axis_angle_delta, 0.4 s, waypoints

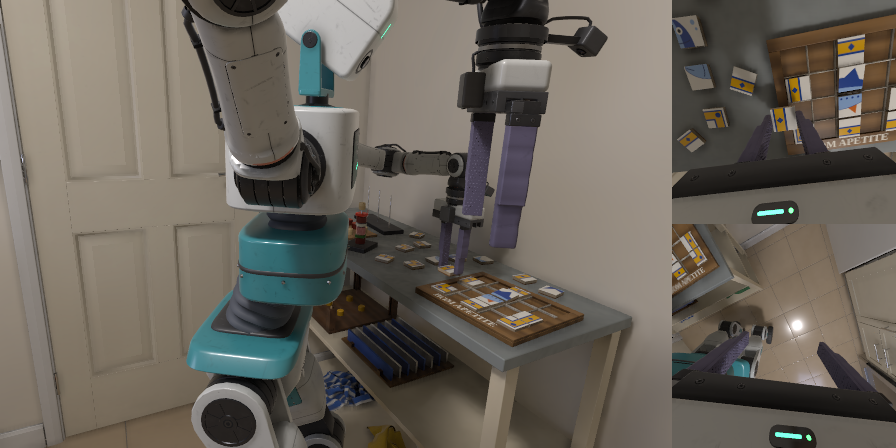R 312 -311 318, 0 0 -100, 0 -100 0, 128. L 396 252 57, -1 0 -100, 57 -82 0, 44. Base. Camera 177 -799 433, -8 96 -26, 100 9 4

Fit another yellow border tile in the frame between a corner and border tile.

right position: 0.0 0.0 0.0; rotation: 1.00 0.04 -0.05 0.1
left position: 1.7 -3.2 -1.1; rotation: 0.01 -0.45 0.89 1.1; gripper: 3.8
base: 0.0 0.0 0.0
